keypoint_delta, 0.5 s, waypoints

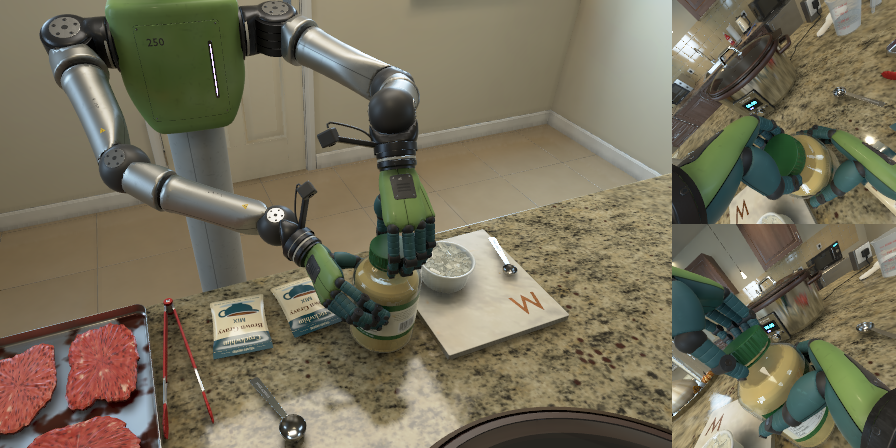R 77 593 598, 94 33 -8, -6 -6 -100, 96, tips 16 -15 122, 20 110 122, 2 104 126, -13 104 122, -28 95 107. L 85 520 600, -3 100 1, -20 -1 98, 53, tips 18 -13 124, 22 -82 125, 2 -80 125, -12 -74 121, -28 -77 109. Camera 693, 0 61 80, 100 0 0

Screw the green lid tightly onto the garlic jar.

R500498501498499495500499505t500537503i501472507m503474499r501495501l500497501 L501504502551502468445497529t494465492i499524496m502511498r500500500l500500500
